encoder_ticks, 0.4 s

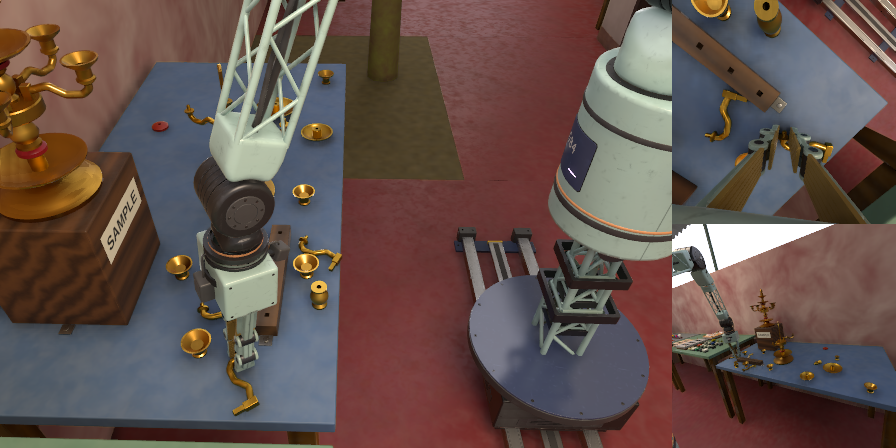R joints -29 63 95 -2 17 -1, 781 406 27, 9 4 -99, -52 85 -2, 21. Torso joints 217. Base. Camera 595 912 784, 3 -74 -67, -100 -4 0
1722,2764,3125,2026,2237,2034,21,217,0,0,2048

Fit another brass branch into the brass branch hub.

1723,2754,3128,2027,2243,2033,0,217,0,0,2048
